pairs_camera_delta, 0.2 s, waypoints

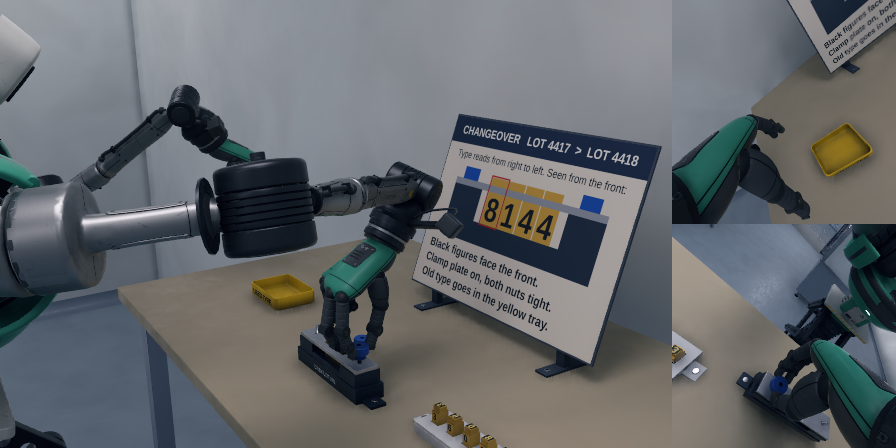R 30 160 1061, 4 96 29, -85 19 -50, 18, tips 16 30 124, 24 63 126, 6 62 125, -10 42 56, -22 41 51. L -155 -27 1445, 3 96 27, -87 16 -46, 96, tips 15 12 123, 23 -106 124, 6 -106 125, -10 -40 66, -21 -39 60. Base. Camera 511, -4 -96 -27

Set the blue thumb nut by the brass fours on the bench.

R: position x=+1 y=+0 z=-1 rotation rx=-1.4 ry=-11.0 rz=-3.4 grip=-15 thumb thumb_x=+2 thumb_y=+26 thumb_z=-10 index index_x=-3 index_y=-16 index_z=-6 middle middle_x=+0 middle_y=-12 middle_z=-5 ring ring_x=+0 ring_y=+0 ring_z=+0 little little_x=+1 little_y=-1 little_z=+1 | L: position x=+0 y=+0 z=-1 rotation rx=+0.0 ry=+0.0 rz=-0.1 thumb thumb_x=+0 thumb_y=+0 thumb_z=+0 index index_x=-1 index_y=+0 index_z=+0 middle middle_x=+0 middle_y=+0 middle_z=+0 ring ring_x=+0 ring_y=+0 ring_z=+0 little little_x=+0 little_y=+0 little_z=+0 | base forward=+0 left=+0 turn_left=+0.0
